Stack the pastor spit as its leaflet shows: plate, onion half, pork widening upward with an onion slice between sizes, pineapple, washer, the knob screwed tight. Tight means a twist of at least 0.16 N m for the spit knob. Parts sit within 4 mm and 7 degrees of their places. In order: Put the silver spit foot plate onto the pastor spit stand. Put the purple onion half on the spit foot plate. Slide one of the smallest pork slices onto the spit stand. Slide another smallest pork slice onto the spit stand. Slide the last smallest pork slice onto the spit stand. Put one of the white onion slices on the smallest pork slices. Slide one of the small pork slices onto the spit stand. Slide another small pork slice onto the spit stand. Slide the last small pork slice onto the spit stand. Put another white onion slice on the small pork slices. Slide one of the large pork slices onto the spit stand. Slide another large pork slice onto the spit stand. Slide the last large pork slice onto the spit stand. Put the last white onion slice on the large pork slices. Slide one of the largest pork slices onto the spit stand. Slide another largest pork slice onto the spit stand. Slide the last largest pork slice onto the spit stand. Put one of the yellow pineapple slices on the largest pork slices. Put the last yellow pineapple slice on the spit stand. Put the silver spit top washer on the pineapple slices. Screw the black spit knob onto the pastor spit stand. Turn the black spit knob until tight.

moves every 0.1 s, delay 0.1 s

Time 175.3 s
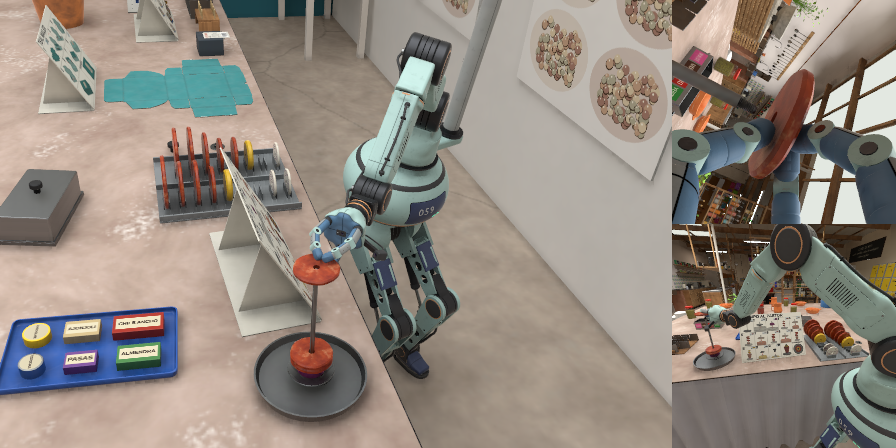C534 R505688497459502409499400498006t500485646i507506644m494506645e560630613

R500505500
R500505500
R500506500
R500506500
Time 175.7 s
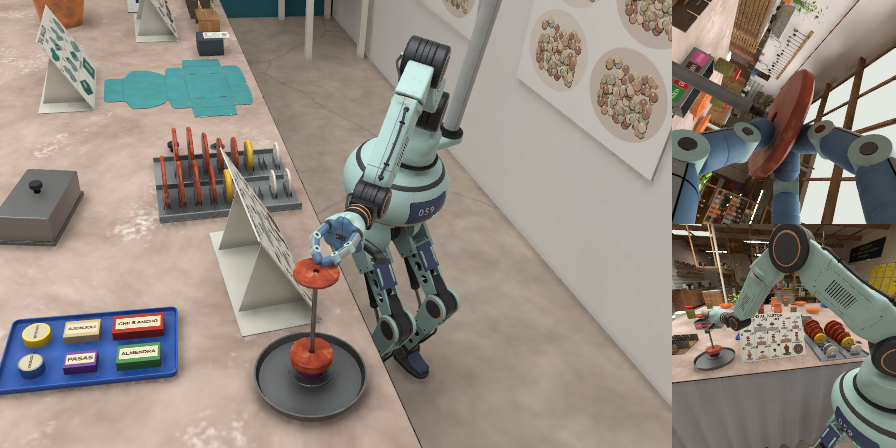C534 R505690497459501409499400499006t500485646i507506644m494506645e559631612

R500505500
R500505500
R500506500
R500506500
